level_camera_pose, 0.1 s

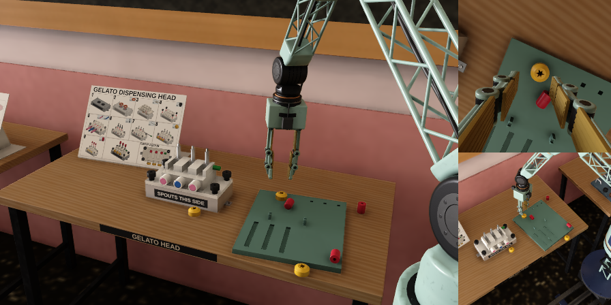R 185 643 1336, -1 100 0, 100 1 1, 52. Base. Camera 765, 1 40 92, 100 -2 0
R546661584499600500600501501052 B500500500

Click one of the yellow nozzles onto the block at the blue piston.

R548666584500600500600500496052
